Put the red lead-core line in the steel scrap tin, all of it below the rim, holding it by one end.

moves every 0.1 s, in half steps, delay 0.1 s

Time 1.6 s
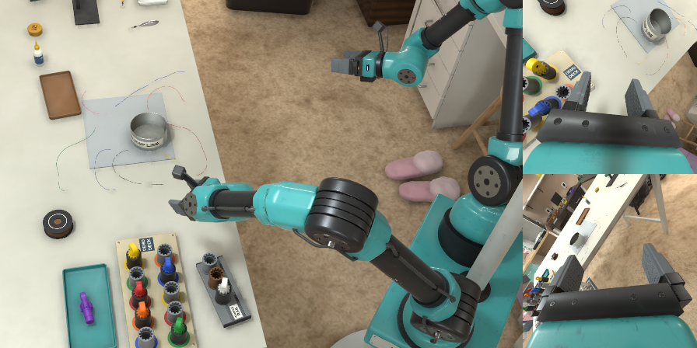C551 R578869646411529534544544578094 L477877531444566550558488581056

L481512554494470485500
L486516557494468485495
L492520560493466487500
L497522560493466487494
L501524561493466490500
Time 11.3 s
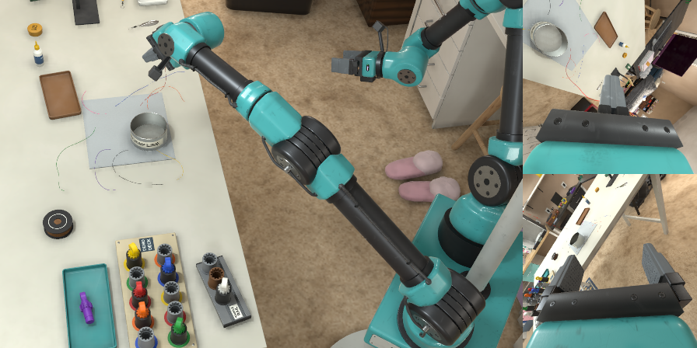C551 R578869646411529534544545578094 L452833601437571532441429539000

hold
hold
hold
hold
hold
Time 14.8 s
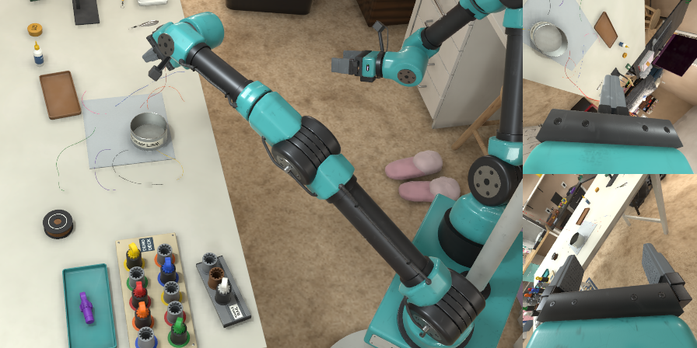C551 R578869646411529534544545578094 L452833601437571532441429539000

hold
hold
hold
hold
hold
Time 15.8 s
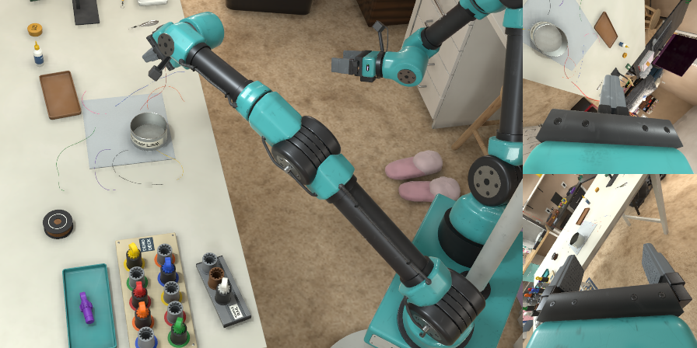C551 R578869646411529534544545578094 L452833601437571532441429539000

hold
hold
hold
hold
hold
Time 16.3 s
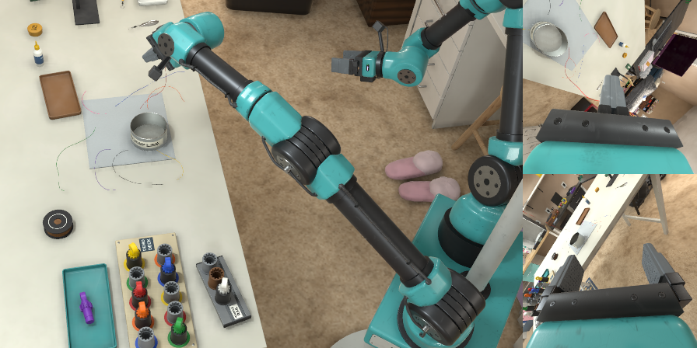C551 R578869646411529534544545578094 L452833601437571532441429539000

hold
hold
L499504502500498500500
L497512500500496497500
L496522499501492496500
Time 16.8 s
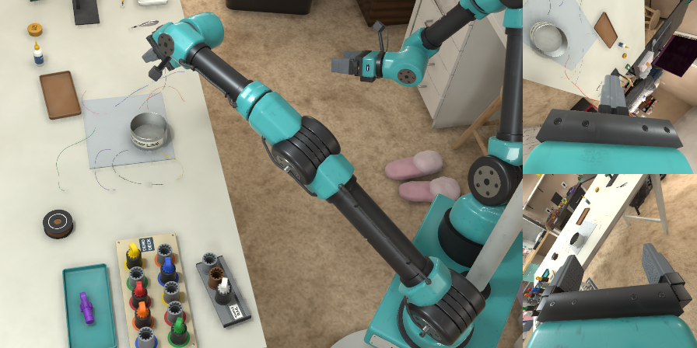C551 R578869646411529534544545578094 L452834601437571532441430539000

L494532498502488494500
L496542495506480489500
L497544488508474486500
L504536475508472486500
L511532463507470485500
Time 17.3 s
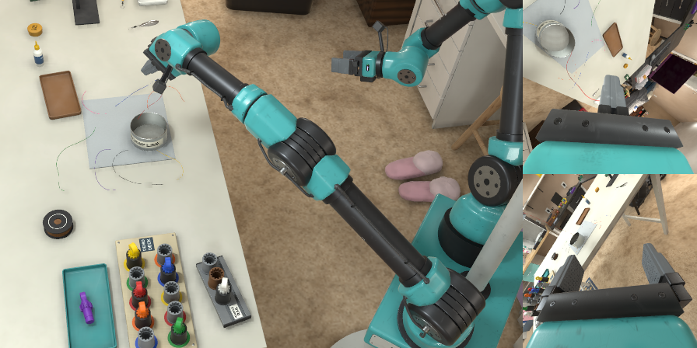C551 R578869646411529534544545578094 L451844599439575524429434524000

L514530455507474488500
L508538456506480492500
L502544468505488496500
L491548486506494502500
L481544511508498506500
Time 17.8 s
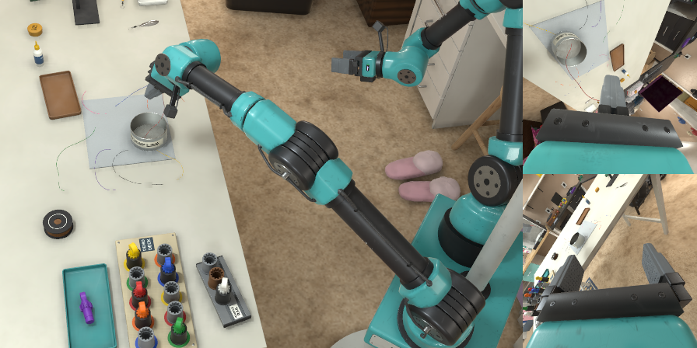C551 R578869646411529534544545578094 L453854589440578518421439506000

L474538533506500509500
L473536545504502511500
L470534542506504512500
L465534539506504512500
L460534532506504512500
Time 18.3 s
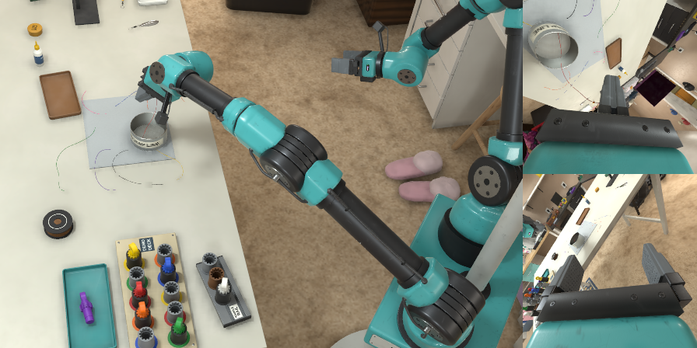C551 R578869646411529534544545578094 L446864598434571523427432503000

L456534522505504514500
L450534509506506515500
L450534497503506512500
L449536484501508511500
L455532476498510509500
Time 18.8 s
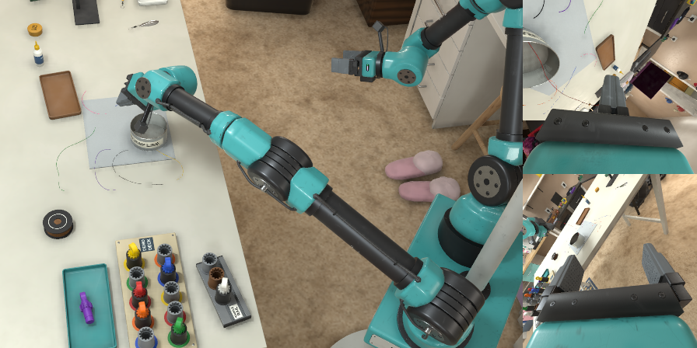C551 R578869646411529534544545578094 L433874601428563529436424504000

L459532468495510506500
L469530468492510504500
L476526472490508503500
L486516479493506502500
L493510487496504502500
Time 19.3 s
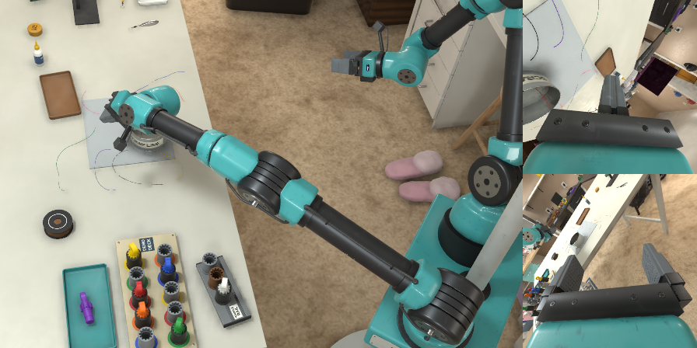C551 R578869646411529534544545578094 L424882593427561532440421514000

hold
L498502499
hold
hold
L504504501497498498500
L510512500492494497500
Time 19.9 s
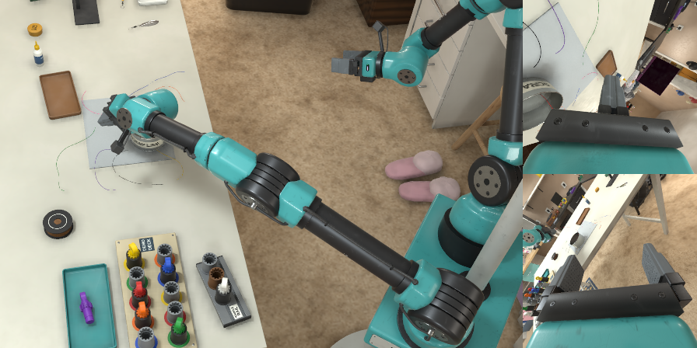C551 R578869646411529534544545578094 L424883592427561532441421516000

L518526496488488493500
L524534488482482491500
L524538475483482489500
L519538462487482490500
L515538451493482490500
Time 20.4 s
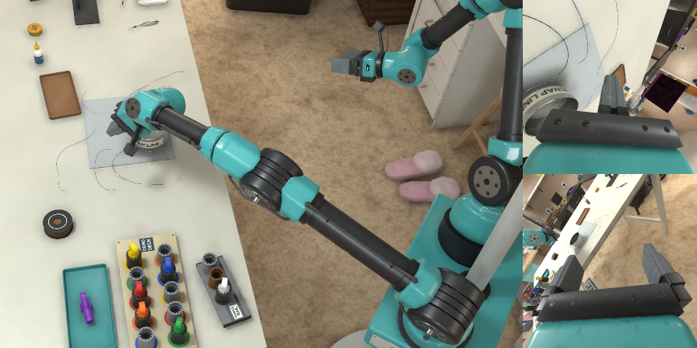C551 R578869646411529534544545578094 L429891588430570514433428517000

L516536452496484489500
L518538456496486492500
L527544465495486494500
L538538476492492494500
L548530486490502497500
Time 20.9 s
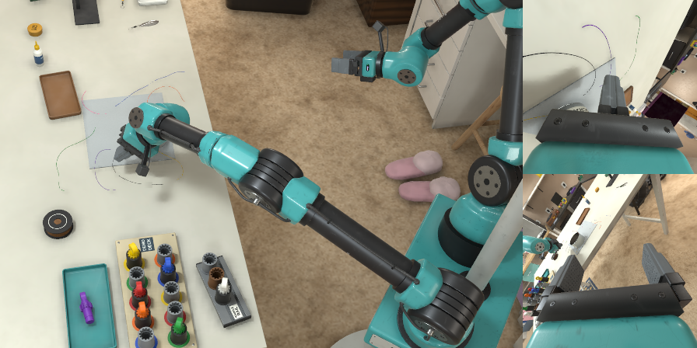C551 R578869646411529534544545578094 L435902577434575501426434511000

L554526496487510497500
L550526501485516496500
L536518495485522496500
L517512488486524495500
L504504485491518496500
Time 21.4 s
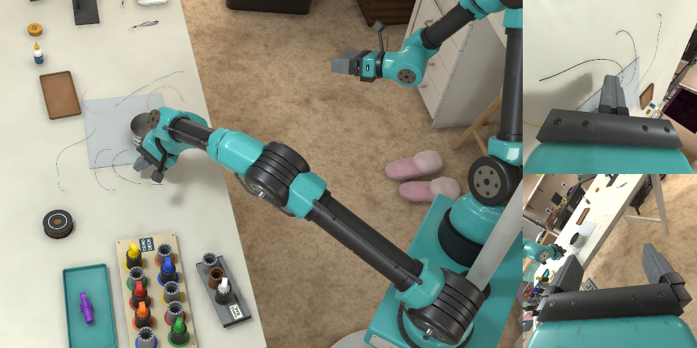C551 R578869646411529534544545578094 L447908575436577501427439529000

L497498490494512498500
hold
hold
hold
L493498502499502502500
L487494507496504505500
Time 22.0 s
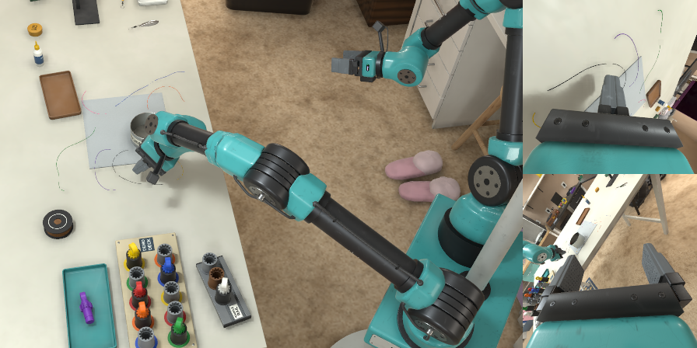C551 R578869646411529534544545578094 L446908573437578503428441537000

L474490518493506510500
L463488525489510514500
L458486526488512516500
L460486522485512516500
L461488518484512518500
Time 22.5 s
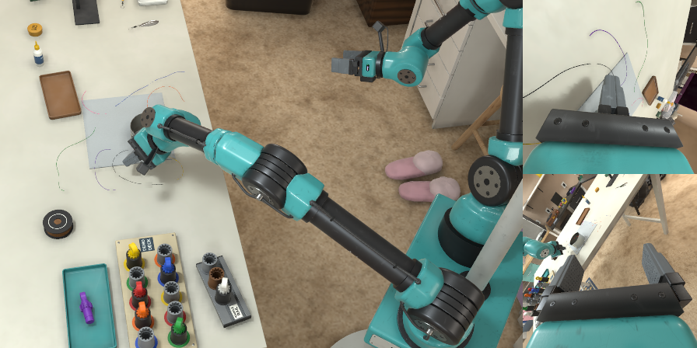C551 R578869646411529534544545578094 L439905578430572502437438547000

L462490514483512519500
L464490508480512523500
L464492505480512523500
L461494505480514520500
L457494510481518515500
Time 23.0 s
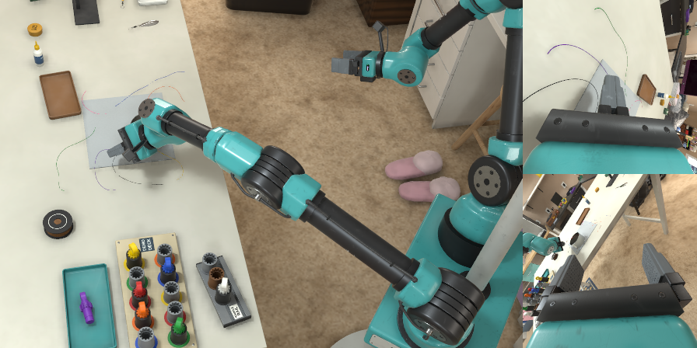C551 R578869646411529534544545578094 L428903581418558499455438564000

L456490522484520511500
L458486526487522507500
L471474525489526504500
L487462520490530503500
L505458519492530501500
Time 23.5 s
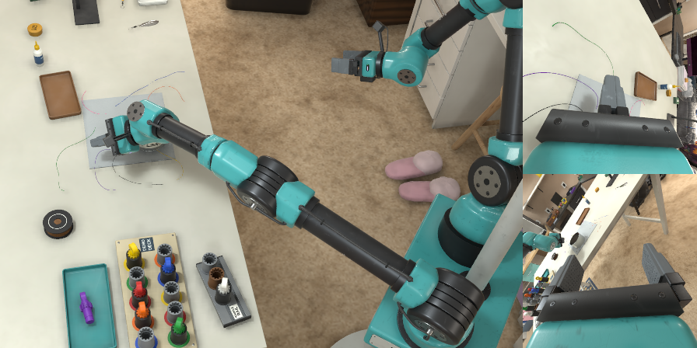C551 R578869646411529534544545578094 L418899586414551508475446580000

L518462519492530501500
L527466523492530501500
L532474524489530501500
L535480520484530505500
L537482514481528508500
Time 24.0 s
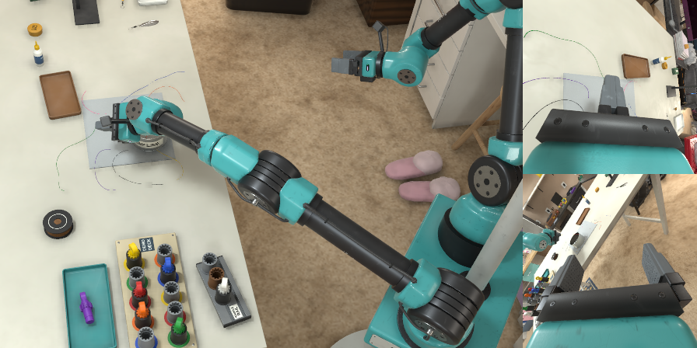C551 R578869646411529534544545578094 L423889592418551527500454589000

L539488512478526509500
L537496514477522510500
L532508517475518513500
L524522518476516512500
L513522513482512507500
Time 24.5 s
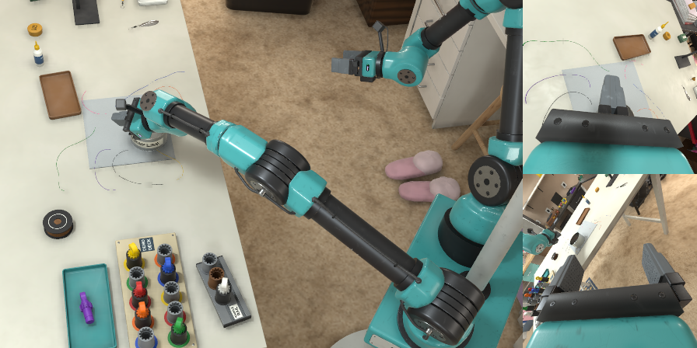C551 R578869646411529534544545578094 L432887596421550534523472593000

L507516508489506504500
hold
L500502503497502500500
L500500500
L500502500500500500500
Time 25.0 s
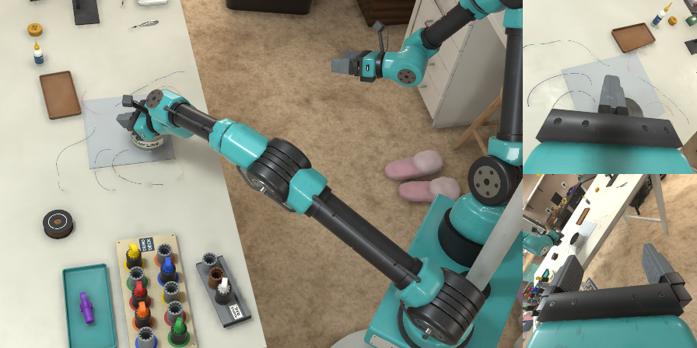C551 R578869646411529534544545578094 L434891598421550534531485594000

hold
hold
L500502500496502502500
L500504503492504504500
L503512510484510508500
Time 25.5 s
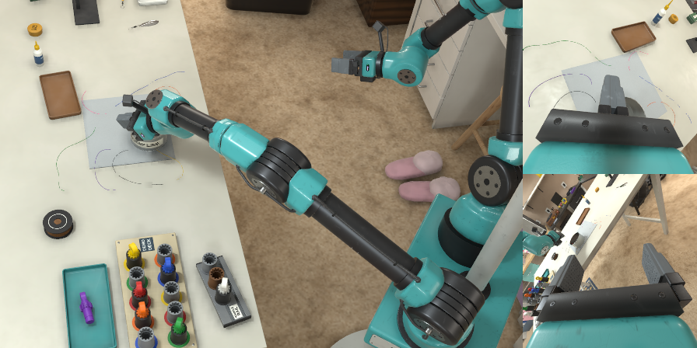C551 R578869646411529534544545578094 L434891599420550534532487594000

L505518514477514510500
L505524514474516511500
L509524512474518511500
L517520511475520506500
L525512514478518503500
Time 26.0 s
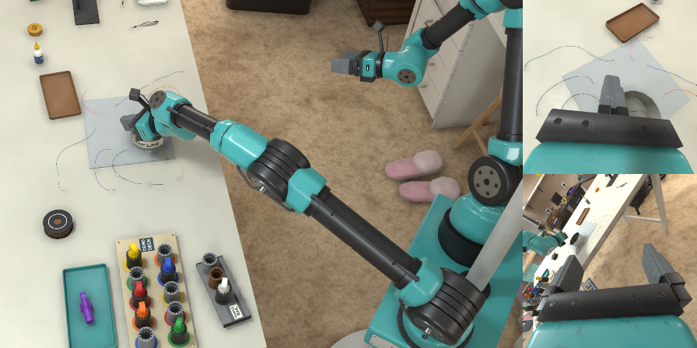C551 R578869646411529534544545578094 L436896602421550534544509589000

L527512518482516501500
L529514522484514498500
L526518522488512493500
L525520524490512493500
L522524524492510491500
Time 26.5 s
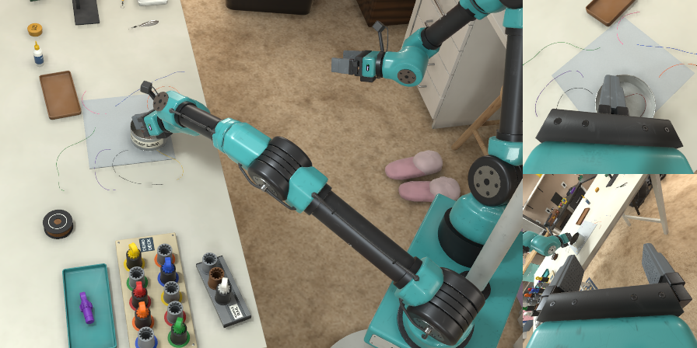C551 R578869646411529534544545578094 L443900607426557537557523579000

L522524524494508491500
L518522516496504492500
L514516508499502492500
L509512504499500492500
L503508500
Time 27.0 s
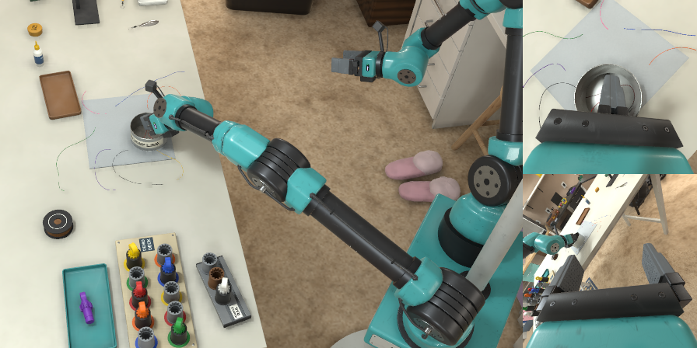C551 R578869646411529534544545578094 L448906612434565538563521574000

L501504498500500497500
L501502498
hold
hold
L498502499499496494500
L497506500497494488500
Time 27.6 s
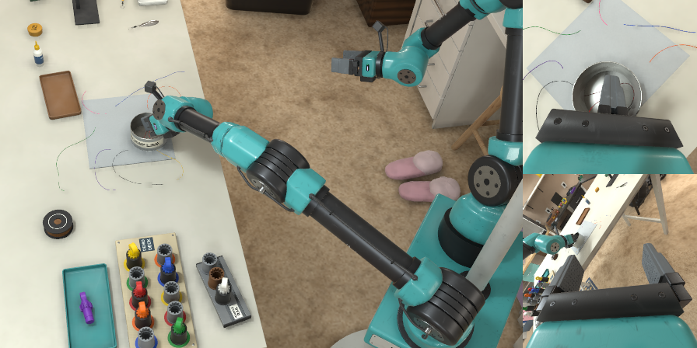C551 R578869646411529534544545578094 L449907612435566537563521575000

L499508502495494484500
L499508502495492481500
L499508502496492482500
L500508500498494486500
L500502500499496492500
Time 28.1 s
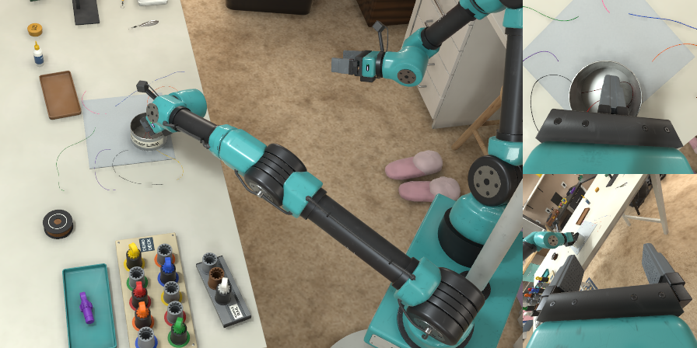C551 R578869646411529534544545578094 L448909612443577530561514578000

hold
hold
hold
L500500500500500500513
hold
hold
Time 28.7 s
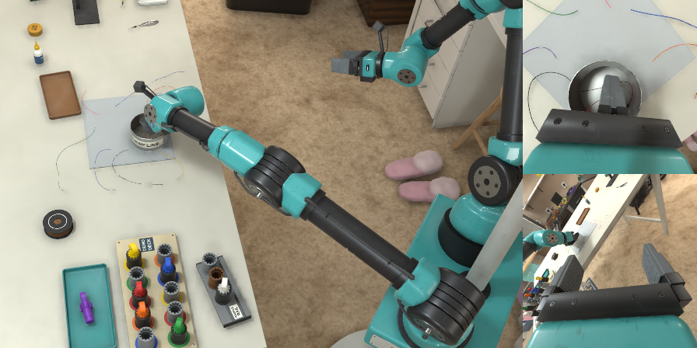C551 R578869646411529534544545578094 L448910612446579529560512579002

hold
L498494499
L501484498
L502468497
L504454495
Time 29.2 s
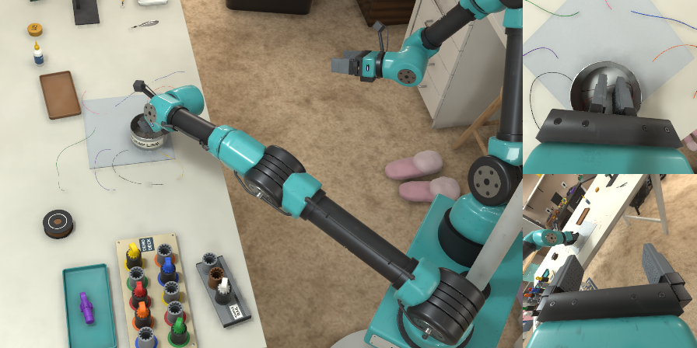C551 R578869646411529534544545578094 L448908611446579529560512579013

L508446493500500500506
L513442490502498501500
L526442482503496502525
L541436473506494502500
L547436468509492502527
